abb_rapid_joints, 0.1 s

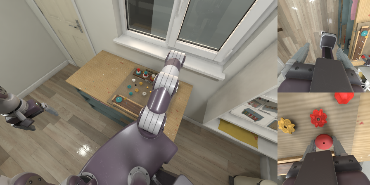R joints 67 60 17 118 0 -15 5, 162 -433 32, 0 0 -100, -95 -31 0, 57. L joints -2 13 2 109 0 55 2, 415 176 395, 0 0 -100, 0 -100 0, 94. Torso joints 802. Base. Head -43 57. Camera -7 -49 885, 40 -37 -84, -68 -73 0
T_ROB_R: MoveAbsJ [67.3,60.0,17.1,117.8,0.1,-14.7,4.8], vmax, fine, tool0;
T_ROB_R: g_MoveTo 57.0;
T_ROB_L: MoveAbsJ [-1.9,13.2,2.2,109.3,0.0,55.4,1.9], vmax, fine, tool0;
T_ROB_L: g_MoveTo 94.0;
Set_torso [802.4];
Set_base [0.0,0.0,0.0];
Set_head [-42.7,57.3];

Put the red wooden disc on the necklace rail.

T_ROB_R: MoveAbsJ [67.1,59.4,17.0,118.3,0.2,-14.6,5.0], vmax, fine, tool0;
T_ROB_R: g_MoveTo 50.9;
